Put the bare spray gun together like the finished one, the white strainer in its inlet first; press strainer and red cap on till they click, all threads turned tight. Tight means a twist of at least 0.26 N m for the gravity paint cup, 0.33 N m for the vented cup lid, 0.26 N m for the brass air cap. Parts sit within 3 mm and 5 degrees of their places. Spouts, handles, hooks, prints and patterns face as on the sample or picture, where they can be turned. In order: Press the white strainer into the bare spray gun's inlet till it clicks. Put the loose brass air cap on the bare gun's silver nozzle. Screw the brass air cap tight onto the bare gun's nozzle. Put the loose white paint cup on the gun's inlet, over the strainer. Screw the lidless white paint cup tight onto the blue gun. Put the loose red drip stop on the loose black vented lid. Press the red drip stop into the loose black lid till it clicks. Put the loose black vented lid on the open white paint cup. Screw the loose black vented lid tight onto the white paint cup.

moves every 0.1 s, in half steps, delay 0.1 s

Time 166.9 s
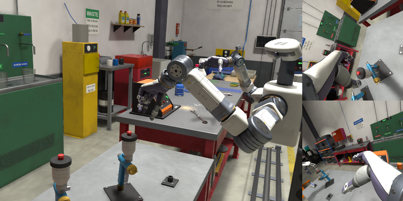C514 R588546658455543422411469534096t515488623i521606624m504606625r487607622l472604602e675595723 L502573502467594489545506411069t515495625i524411626m506411626r490460566l479461559e588578471

hold
hold
hold
hold
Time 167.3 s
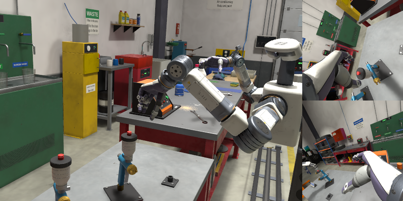C514 R588546658455543422411469534096t515488623i521606624m504606625r487607622l472604602e675595723 L502573502467594489545506411069t515495625i524411626m506411626r490460566l479461559e588578471

hold
hold
hold
hold
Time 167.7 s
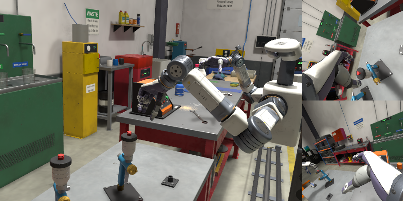C514 R588546658455543422411469534096t515488623i521606624m504606625r487607622l472604602e675595723 L502573502467594489545506411069t515495625i524411626m506411626r490460566l479461559e588578471

done
